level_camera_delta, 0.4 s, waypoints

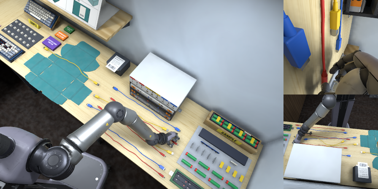R 256 1120 256, 57 71 -41, 58 0 81, 12, tips 14 22 91, 14 57 92, 5 37 63, -9 34 55. Base. Camera 1130, 5 89 45, 100 -5 0

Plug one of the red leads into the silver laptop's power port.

R500511500500500500501t500500500i500500500m500500499r500500500
